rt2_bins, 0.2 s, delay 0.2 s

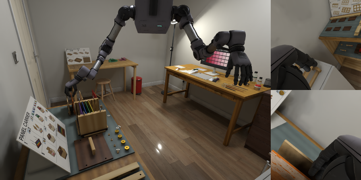R 337 -613 149, 6 -7 -100, 60 -80 9, 11, tips 15 33 124, 21 59 126, 5 59 125, -11 40 66, -27 38 59. L 592 425 435, 0 0 -100, -100 0 0, 96, tips 15 12 123, 26 -105 124, 5 -106 125, -16 -106 122, -40 -102 103. Base. Camera 1364 -2 669, -92 -8 -39, -10 99 2

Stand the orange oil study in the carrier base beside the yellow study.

0 128 128 128 128 128 128 255 128 130 128 128 127 128 128 126 128 128 128 128 128 128 128 128 128 128 128 128 128 0 128 128 128 128 128 128 128 128 128 128 128 128 128 128 128 128 128 128
